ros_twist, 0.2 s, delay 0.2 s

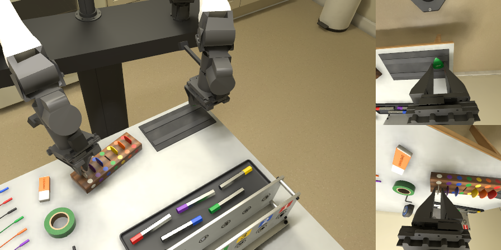R 563 -154 43, 42 21 -88, -44 90 0, 14. L 446 185 43, 0 -3 -100, -21 98 -3, 26. Camera 1039 -135 709, -58 30 -76, 39 92 6

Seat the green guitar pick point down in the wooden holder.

right_twist: {linear: {x: -0.039, y: 0.084, z: 0.069}, angular: {x: 0.54, y: 0.24, z: -0.23}}
right_gripper: {position: 0.014}
left_twist: {linear: {x: 0.041, y: -0.123, z: 0.036}, angular: {x: -0.51, y: -0.29, z: -1.13}}
left_gripper: {position: 0.024}
